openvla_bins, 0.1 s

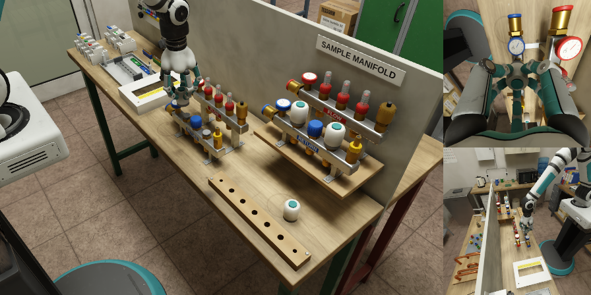R -123 -173 1065, 2 74 68, 93 23 -27, 35, tips 0 -25 145, 23 -8 145, 15 20 146, -15 21 145, -24 -7 145. Base. Camera 768, -2 -74 -68

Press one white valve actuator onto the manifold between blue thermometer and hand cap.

130 133 130 128 128 128 32 128 128 128 128 128 128 128 128 128 128 128 128 128 128 128 128 128 128
